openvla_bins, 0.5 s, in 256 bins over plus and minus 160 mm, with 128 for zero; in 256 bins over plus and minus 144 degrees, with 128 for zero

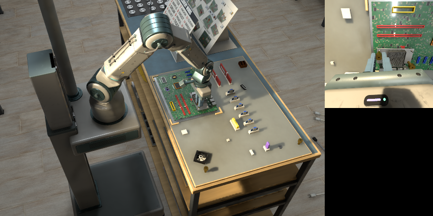R 170 -26 1580, 2 67 74, -38 -68 62, 16. Base. Camera 1257, -1 -66 -75

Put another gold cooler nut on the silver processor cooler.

128 134 135 128 128 128 24 128 128 128
